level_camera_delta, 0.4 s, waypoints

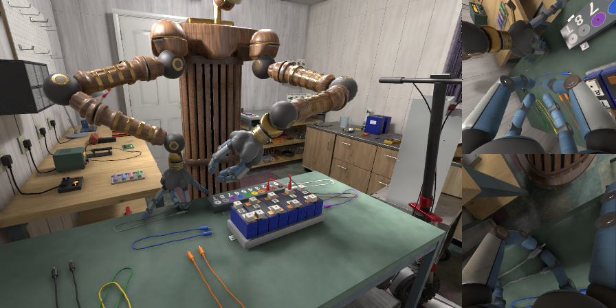R -216 529 834, 0 100 0, 67 0 -74, 19, tips 0 -20 162, 145 0 158, 0 19 162, -146 0 157. L -40 308 703, -70 71 12, 61 50 61, 30, tips 0 25 179, 25 0 179, 0 -25 179, -25 0 179. Base. Camera 529, 0 33 94, 100 -1 0

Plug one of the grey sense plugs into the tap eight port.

R500500501500502500487t500507500i502500499m500492500r500500500 L500500500t500500500i501500500m500500500r500500500 B500500500
